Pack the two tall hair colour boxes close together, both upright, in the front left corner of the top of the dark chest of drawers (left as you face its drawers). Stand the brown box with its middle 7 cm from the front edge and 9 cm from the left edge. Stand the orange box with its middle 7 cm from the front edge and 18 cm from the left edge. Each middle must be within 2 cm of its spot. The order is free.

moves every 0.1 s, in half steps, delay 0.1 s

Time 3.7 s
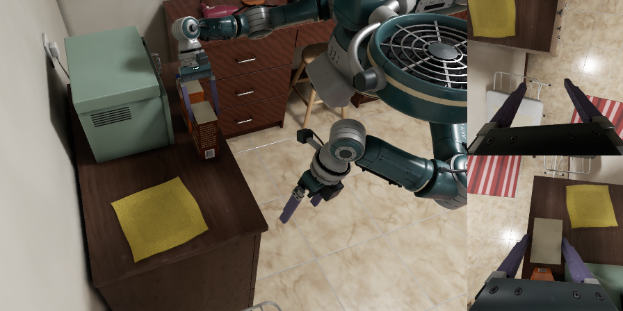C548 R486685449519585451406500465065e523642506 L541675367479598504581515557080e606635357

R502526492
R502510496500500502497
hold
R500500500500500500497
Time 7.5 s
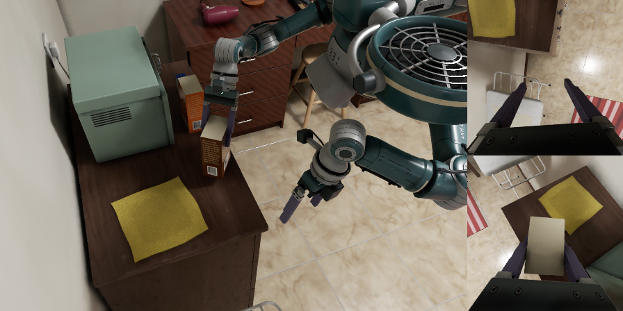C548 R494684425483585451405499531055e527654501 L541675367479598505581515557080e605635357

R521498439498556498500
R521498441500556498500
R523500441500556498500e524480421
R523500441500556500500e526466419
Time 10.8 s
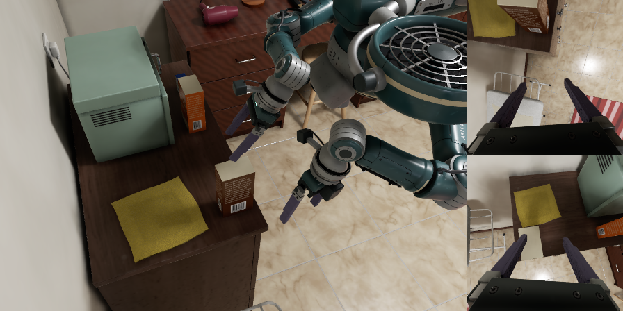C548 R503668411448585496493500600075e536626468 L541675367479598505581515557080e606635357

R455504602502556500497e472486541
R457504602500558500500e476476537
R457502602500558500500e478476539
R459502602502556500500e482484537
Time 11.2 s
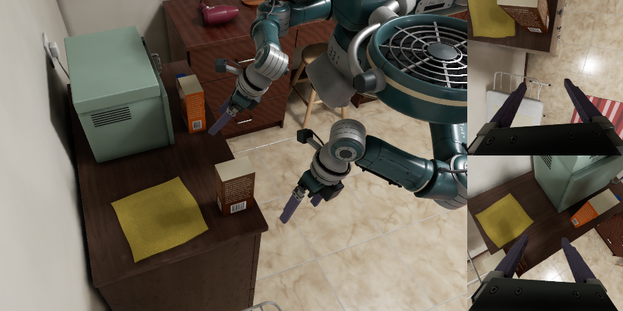C548 R494668432450585517532500595069e530622477 L541675367479598505581515557080e606635357

R459502600502556498500
R459502600500558500500
R461502600500556500500
R463502596502554500500
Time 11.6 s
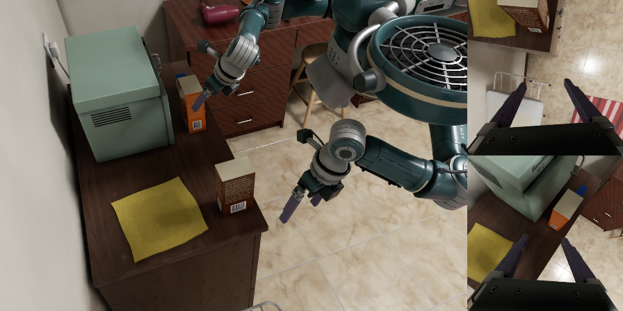C548 R485668453461585535567500574069e526620484 L541675367479598505581515557080e605635357

R464502588502550500500
R470502576502542500500
R477502559500534502500
R484502541500524502500
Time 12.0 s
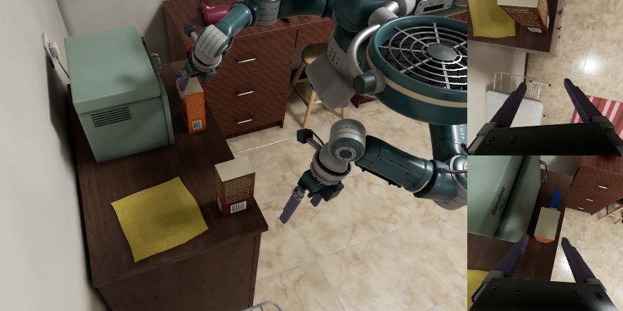C548 R478669471476585547588499547069e524621488 L541675367479598505581515557080e605635357

R489500525500514500500
R495500512502506500500
hold
hold
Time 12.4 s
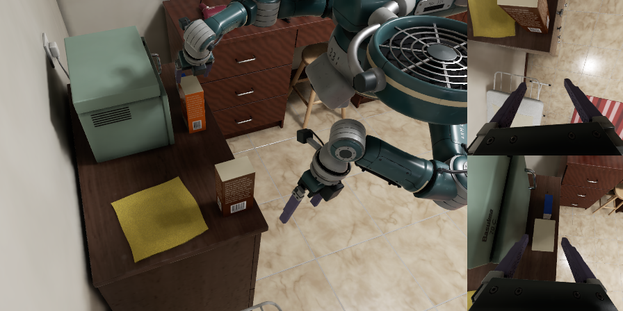C548 R476669477482585549594499535069e524621488 L541675367479598505581515557080e605635357

hold
R492524506498502500500
R485550517498502500497
R483578527
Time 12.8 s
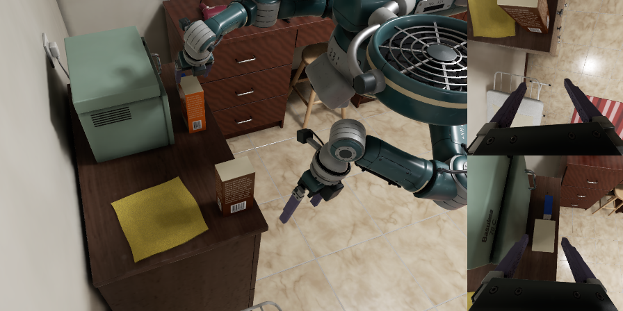C548 R475671477482585550594500535069e524622488 L541675367479598505581515557080e605635357

R487590529
R491580524500500502497
R493552516
R496526506500500500497
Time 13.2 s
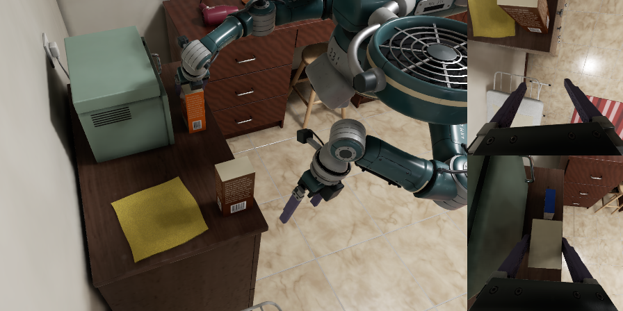C548 R473687483482585550594500534063e523631491 L541675367479598505581515557080e605635357

hold
R500500498500500500497
hold
R500500502500500500497
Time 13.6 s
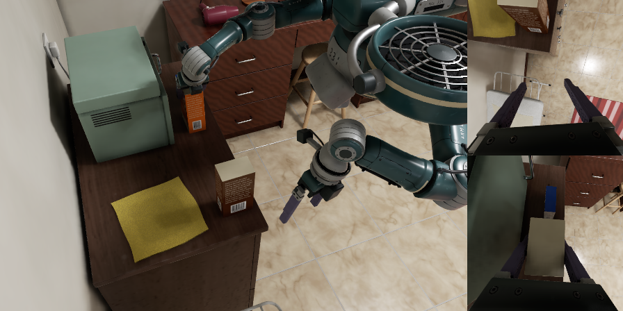C548 R472690484482585550594500534057e523632491 L541675367479598505581515557080e605635357

hold
R500500500500500500497
hold
R500496500
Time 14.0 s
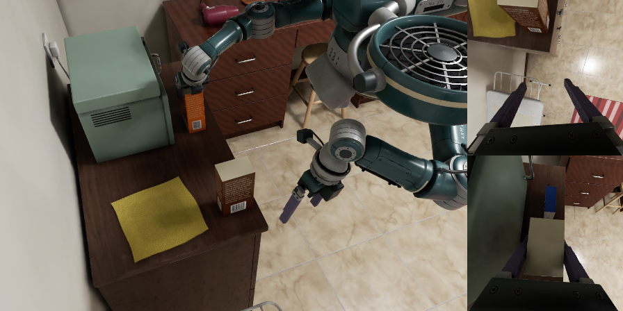C548 R472690484482585550594500534055e523632492 L541675367479598505581515557080e605635357

R500476500
R498456500
R498462500
R500482500
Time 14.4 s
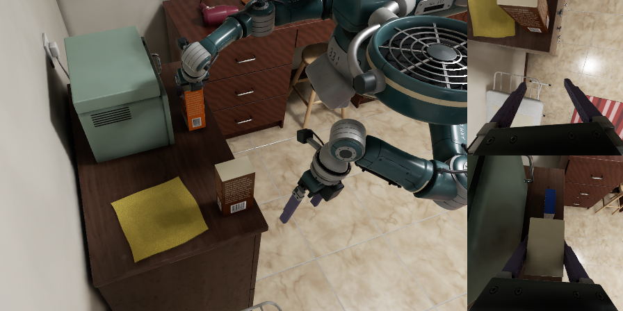C548 R472686484482585550594500534055e523630492 L541675367479598505581515557080e605635357

hold
hold
R505500482500488500500
R512500463500474500500
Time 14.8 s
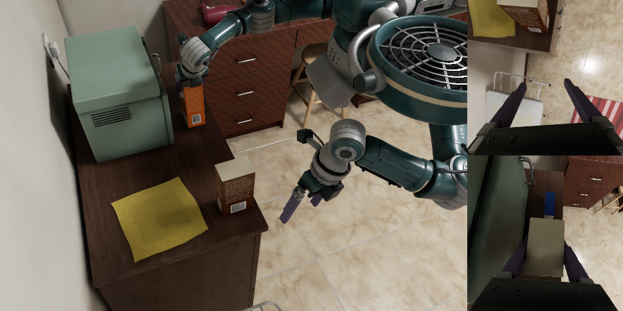C548 R472684484482585550594500534055e523629493 L541675367479598505581515557080e605635357

R519498445500460500500
R521498435500452500500
R524498425500446500500
R526500421500446500500
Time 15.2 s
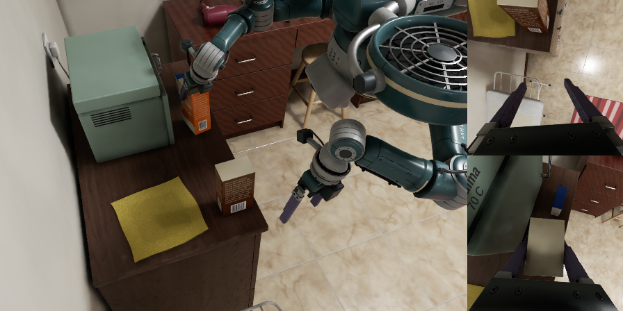C548 R475684474470585544583500556055e522628495 L541675367479598505581515557080e605635357

R526500421500446500500
R528500419500444500500
R528498421498444500500
R530498418498444498500
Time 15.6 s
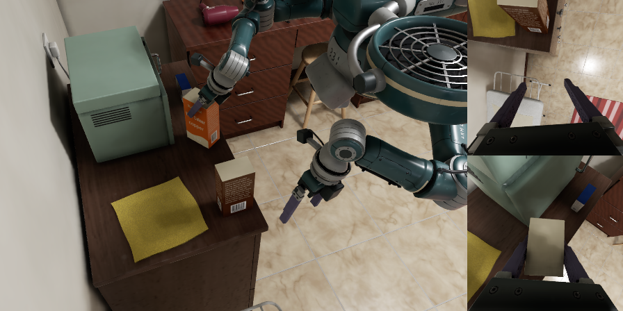C548 R481684458455585529555500583055e522628493 L541675367479598505581515557080e605635357

R528498419500446498500
R530500418500446500500
R530500418500446500500e505494482
R532500420500444500500e507492480
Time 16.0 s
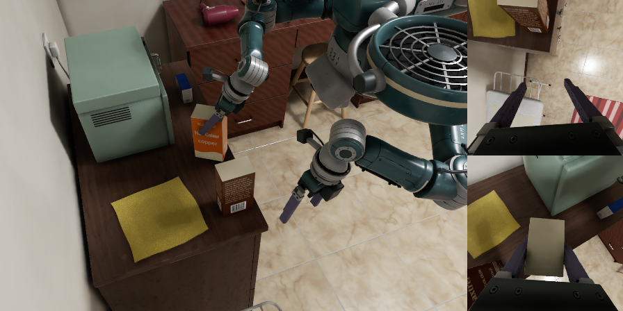C548 R487684441448585510519500598055e523627490 L541675367479598504581515557080e605635357

R530500422500446500500
R530506426500448500500
R523514441500456500500
R518524457498466500500
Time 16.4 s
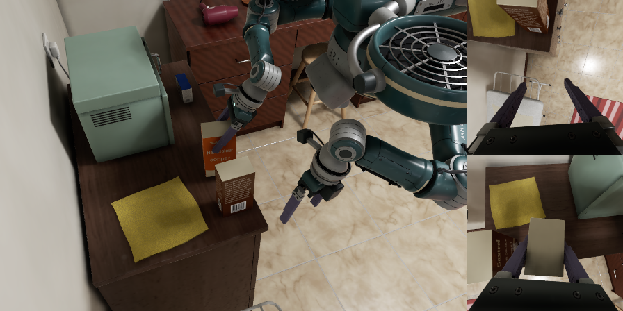C548 R493685425448585490481500598055e525627486 L541675367479598504581515557080e605635357

R509526480498482500500
R504522492500492500500
R500512498
hold
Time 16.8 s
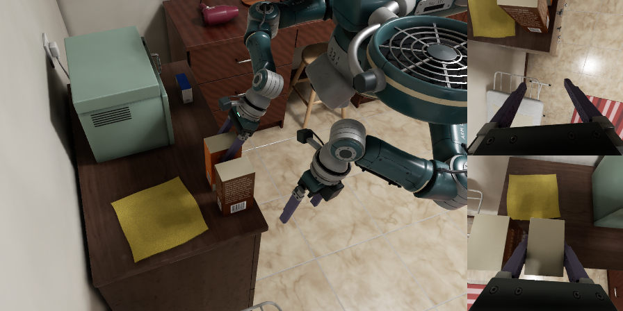C548 R496689419450585481465500594055e525630485 L541675367479598505581515557080e605635357

R500500500
hold
R500500500500500500512
hold
hold
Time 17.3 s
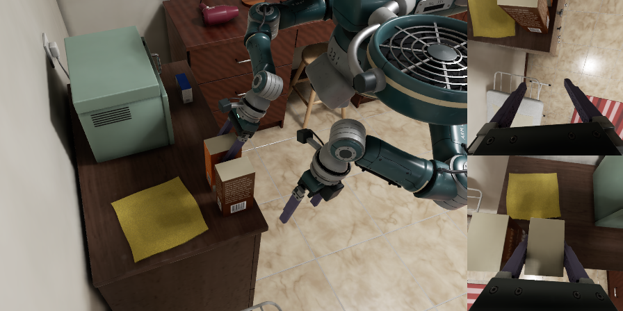C548 R496690419450585481465500594057e525630485 L541675367479598505581515557080e605635357

hold
R502496502
R514470505
R531440511498500502500
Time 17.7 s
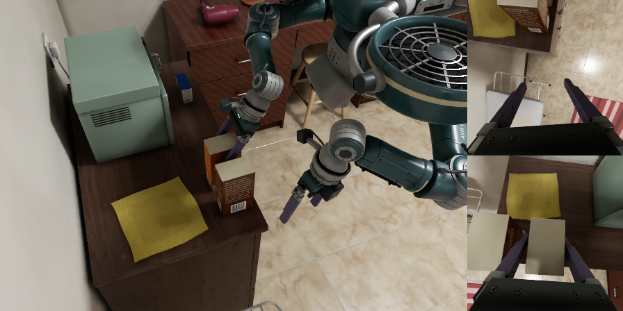C548 R496689419450585481465500594067e525630485 L541675367479598505581515557080e605635357

R543418516498500504500
R549410520498500504500
R547412518498502504500e498472510
R541424516e500492502
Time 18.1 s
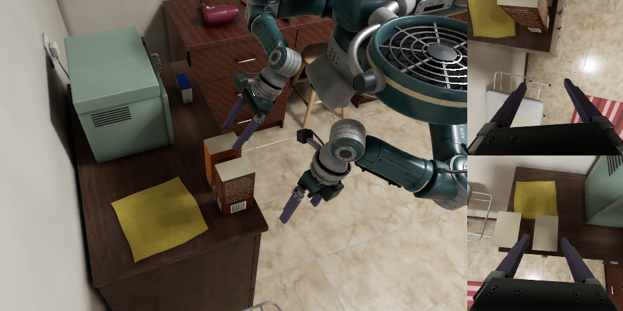C548 R505673423448583480465501594067e524622489 L541675367479598505581515557080e605635357

R531444513e500508498
R520460509500500502500e502506494
R510478504e502504494
hold
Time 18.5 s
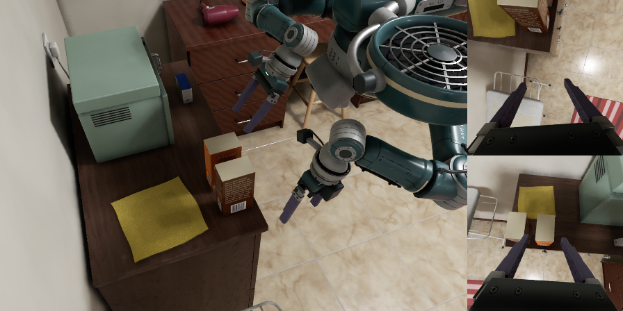C548 R511662425446582480465501594067e524622489 L541675367479598505581515557080e605635357

hold
hold
hold
hold
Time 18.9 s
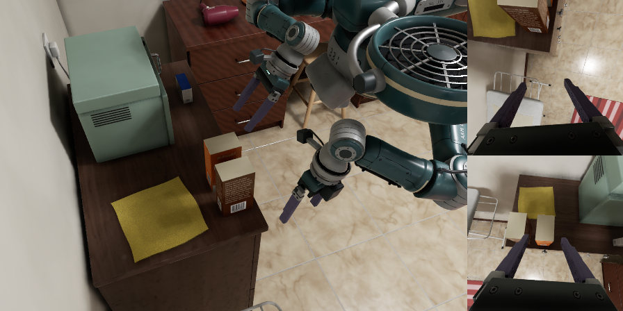C548 R511662425446582480465500594067e524622489 L541675367479598505581515557080e605635357

hold
hold
hold
hold
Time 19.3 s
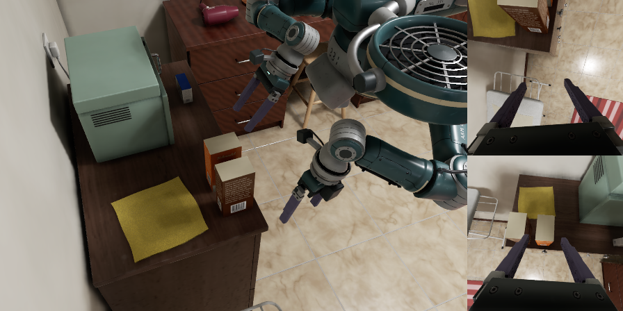C548 R511662425446582480465500594067e524622489 L541675367479598505581515557080e605635357

done
